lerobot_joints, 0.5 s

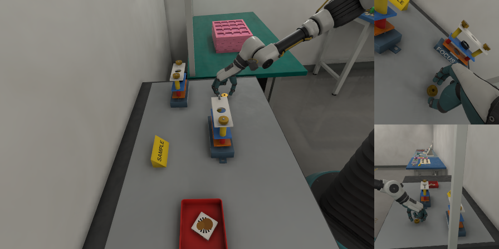R joints -7 48 64 34 -32 30, 339 -657 25, 0 0 -100, 80 -60 1, 39, tips 15 20 124, 24 74 125, 6 74 125, -10 41 66, -21 39 60. Torso joints 425. Base. Camera 899 -117 538, -40 -63 -67, -81 59 -7
{"j1.pos": -6.6, "j2.pos": 47.7, "j3.pos": 64.1, "j4.pos": 33.8, "j5.pos": -31.7, "j6.pos": 29.6, "grip.pos": 41, "thumb_x.pos": 14.7, "thumb_y.pos": 19.9, "thumb_z.pos": 124.0, "index_x.pos": 23.6, "index_y.pos": 74.0, "index_z.pos": 125.3, "middle_x.pos": 6.2, "middle_y.pos": 74.2, "middle_z.pos": 125.0, "ring_x.pos": -9.8, "ring_y.pos": 40.6, "ring_z.pos": 65.6, "little_x.pos": -21.1, "little_y.pos": 39.4, "little_z.pos": 59.5, "t1.pos": 424.7, "forward.pos": 0.0, "left.pos": 0.0, "turn_left.pos": 0.0}

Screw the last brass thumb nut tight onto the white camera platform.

{"j1.pos": -5.2, "j2.pos": 46.4, "j3.pos": 62.0, "j4.pos": 33.6, "j5.pos": -31.0, "j6.pos": 28.0, "grip.pos": 27, "thumb_x.pos": 14.8, "thumb_y.pos": 25.6, "thumb_z.pos": 124.0, "index_x.pos": 23.6, "index_y.pos": 66.6, "index_z.pos": 125.3, "middle_x.pos": 6.1, "middle_y.pos": 67.3, "middle_z.pos": 125.0, "ring_x.pos": -9.8, "ring_y.pos": 40.6, "ring_z.pos": 66.6, "little_x.pos": -21.1, "little_y.pos": 38.4, "little_z.pos": 59.5, "t1.pos": 424.7, "forward.pos": 0.0, "left.pos": 0.0, "turn_left.pos": 0.0}
